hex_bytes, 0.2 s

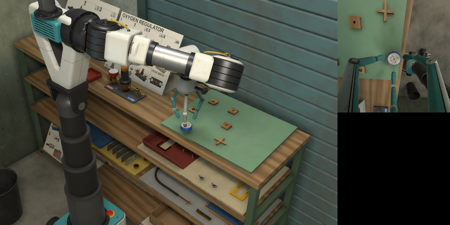R 77 1045 1393, 0 100 0, -92 0 -39, 61, tips 0 -37 200, 32 18 199, -32 18 199. Base. Camera 1971, 0 59 81, 100 -1 0

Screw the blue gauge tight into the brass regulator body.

8267FF8A9800800800A59800800800800800800800800800800800800
